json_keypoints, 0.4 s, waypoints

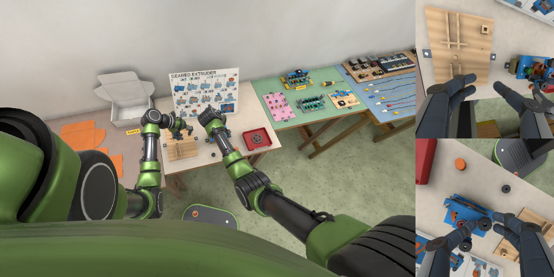R 549 68 118, -3 1 -100, -85 52 3, 27, tips 0 -23 145, 12 22 147, -12 22 146. L 492 232 137, 11 -22 -97, 43 -87 24, 29, tips 0 24 145, 12 -23 146, -12 -23 146. Base. Head 13 63. Camera 95 16 962, 44 10 -89, 22 -98 0
{"right": {"points": [552.5, 66.2, 237.7, 569.0, 55.5, 117.0, 528.9, 80.2, 118.6], "thumb": [0.0, -22.6, 145.2], "index": [11.5, 21.7, 146.6], "middle": [-11.5, 21.5, 146.2]}, "left": {"points": [478.8, 257.9, 253.5, 502.3, 210.4, 143.0, 481.2, 253.4, 131.1], "thumb": [0.0, 23.7, 145.5], "index": [11.5, -22.9, 146.5], "middle": [-11.5, -22.6, 146.5]}, "base": [0.0, 0.0, 0.000], "head": [0.223, 1.104]}

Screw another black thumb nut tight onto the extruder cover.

{"right": {"points": [552.6, 69.3, 238.9, 569.0, 75.8, 118.4, 529.8, 59.7, 119.6], "thumb": [0.0, -18.7, 145.2], "index": [11.5, 16.7, 146.6], "middle": [-11.5, 17.5, 146.2]}, "left": {"points": [478.9, 257.8, 253.5, 502.3, 210.5, 143.0, 481.3, 253.1, 131.2], "thumb": [0.0, 23.6, 145.5], "index": [11.5, -22.8, 146.5], "middle": [-11.5, -22.7, 146.4]}, "base": [-0.1, -0.1, 0.000]}
